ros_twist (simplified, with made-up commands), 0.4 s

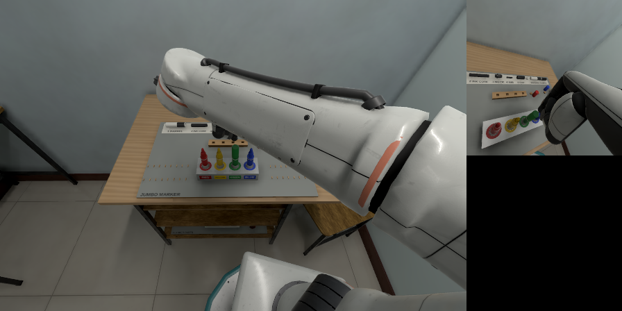R 414 278 1014, 6 0 -100, 90 -42 5, 0, tips 30 63 114, 24 69 177, 9 62 106, -14 57 94, -32 55 85. Camera 14 177 1435, 61 16 -77, 26 -97 0

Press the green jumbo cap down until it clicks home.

twist: {linear: {x: -0.009, y: 0.003, z: -0.013}, angular: {x: -0.05, y: -0.45, z: 0.00}}
gripper: {position: 0.000}
thumb: {thumb_x: 0.000, thumb_y: 0.000, thumb_z: 0.000}
index: {index_x: 0.000, index_y: 0.000, index_z: 0.000}
middle: {middle_x: 0.000, middle_y: 0.000, middle_z: 0.000}
ring: {ring_x: 0.000, ring_y: 0.000, ring_z: 0.000}
little: {little_x: 0.000, little_y: 0.000, little_z: 0.000}
